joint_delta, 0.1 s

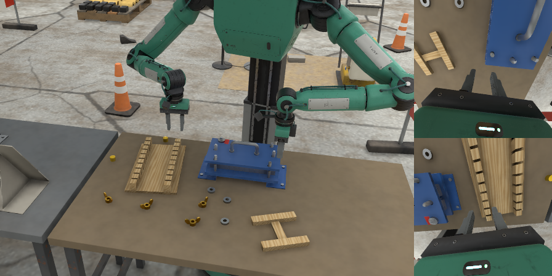R joints 12 44 -44 127 39 -100 36, 366 -222 1021, 1 0 -100, 34 -94 0, 42. L joints 45 55 -82 129 51 -83 -5, 364 216 1032, 0 1 -100, -98 -18 0, 36. Torso joints 910. Base. Camera 1626 508 1879, -77 -36 -53, -43 90 1

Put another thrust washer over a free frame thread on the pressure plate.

R500500500500500501500500 L500500500500500499500500
